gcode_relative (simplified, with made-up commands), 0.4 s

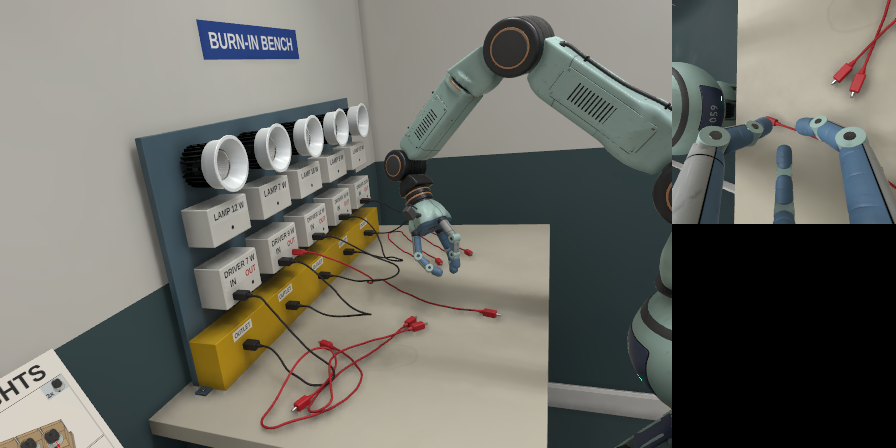R 385 -43 905, -42 43 -80, 67 -44 -60, 29, tips 0 -23 147, 19 12 146, -19 11 147. Base. Camera 180 926 1298, 41 -87 -27, -91 -39 -13

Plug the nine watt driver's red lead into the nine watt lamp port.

G91 G1 X-27.0 Y-6.1 Z-27.5 A0.3 B7.9 C18.1 S29.1
